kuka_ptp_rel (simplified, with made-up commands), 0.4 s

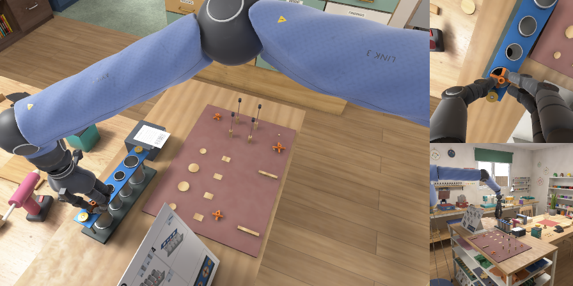R joints 91 -6 -120 57 -68 16 -64, 881 136 141, -3 -6 -100, -77 -63 7, 25, tips 0 -25 177, 15 23 178, -15 23 178. Torso joints 942. Base. Camera 366 212 909, 41 -49 -77, -75 -66 2

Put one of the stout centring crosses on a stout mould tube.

PTP_REL {A1 0.57, A2 0.08, A3 -0.65, A4 1.24, A5 0.73, A6 -0.30, A7 -2.81}
GRIP(25.7)
